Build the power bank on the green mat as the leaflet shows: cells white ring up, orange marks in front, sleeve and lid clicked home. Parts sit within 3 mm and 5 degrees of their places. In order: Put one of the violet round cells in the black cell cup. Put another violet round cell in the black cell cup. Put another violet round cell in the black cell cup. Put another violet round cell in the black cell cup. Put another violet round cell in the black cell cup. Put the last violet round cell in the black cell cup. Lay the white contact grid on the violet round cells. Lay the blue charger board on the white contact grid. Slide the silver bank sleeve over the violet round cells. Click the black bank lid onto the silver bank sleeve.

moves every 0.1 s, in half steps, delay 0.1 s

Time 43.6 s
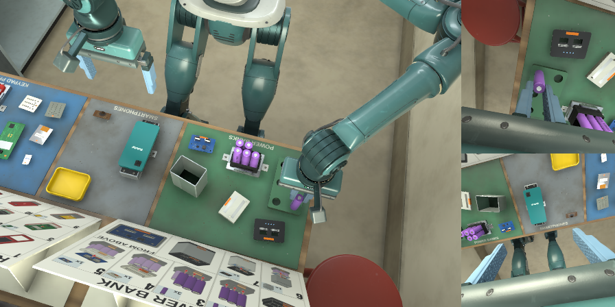C564 R453644357500600500404500527110e391607396 L544689318500600500404500526017e600610360

L491434516502502500500
L481452531500514500500e504476508
L472476545500528500500
L470492547500536500500
L474498541500538500500
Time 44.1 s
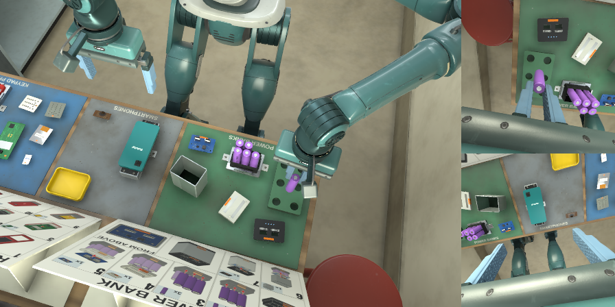C564 R453644357500600500404500527110e391607396 L539677327500600500410500543017e602605362

L476500537500538500500
L478500535502540500500
L478500535502540500500
L478502535500538500500
L476500537500538500500
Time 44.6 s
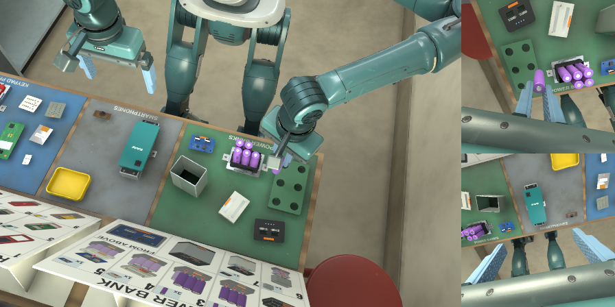C564 R453644357500600500404500527110e391607396 L533677336500600501428500570017e601605361

L472500541500538500500e488490493
L470504545500532500500
L470510543500522500500
L477522529502512500500
L484528511
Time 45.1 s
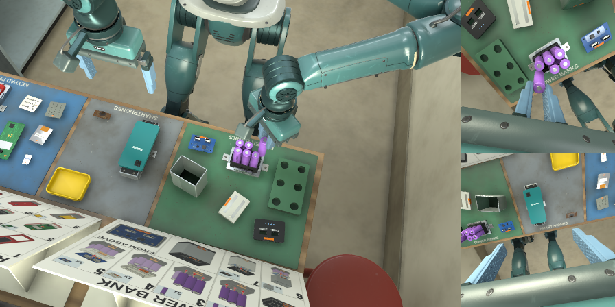C564 R453644357500600500404500527110e391607396 L525679347500600500451500587017e596604358

L492522500
hold
hold
hold
L500502500498500500500
L498506500496500502500
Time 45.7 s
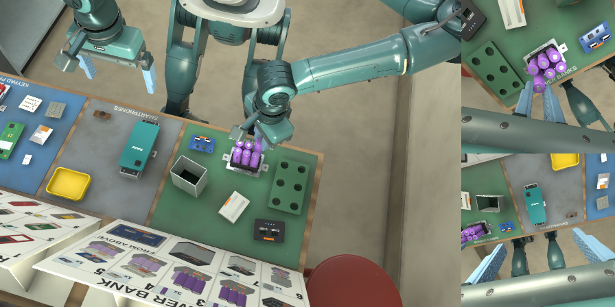C564 R453644357500600500404500527110e391607396 L524682347500600501451500587017e595605357

L498510500
L498510500
L500510498
L500510498
L500510500
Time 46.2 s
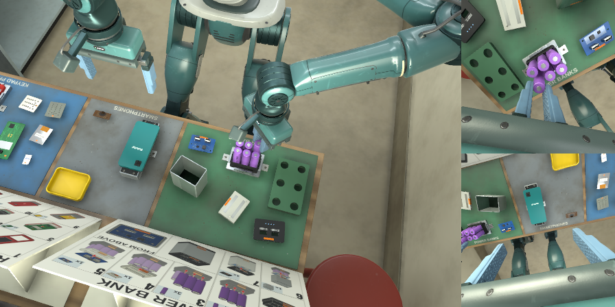C564 R453644357500600500404500527110e391607396 L524685347499600499451500587017e595607357

L500510500
L500512500
L500512500
L500510500
L500510500
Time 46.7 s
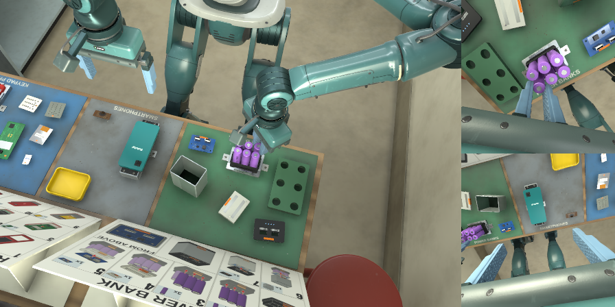C564 R453644357500600500404500527110e391607396 L524687347499600499451500587017e594608356

L500508500
hold
L500500500
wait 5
L500500500500500500510
L500500500500500500507
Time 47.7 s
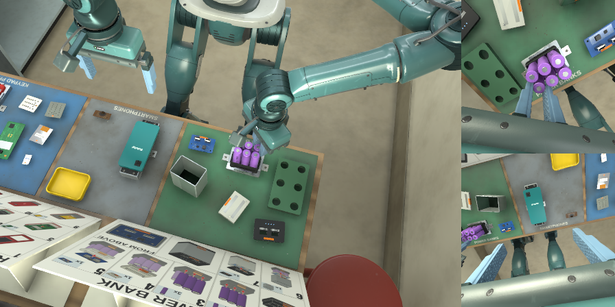C564 R453644357500600500404500527110e391607396 L524689347499600499451500587017e594608356

hold
hold
L500498500
L500482502
L500468500
L496470490500496500500
